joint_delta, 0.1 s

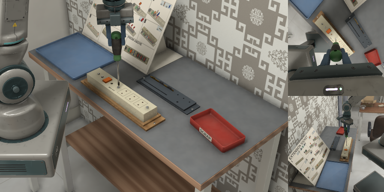R joints -31 8 16 123 -3 50 -47, 328 270 230, 0 0 -100, 100 9 0, 31. Torso joints 580. Base. Camera 434 -976 951, -1 80 -60, 100 1 -1

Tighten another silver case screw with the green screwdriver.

R531500534500493501204491
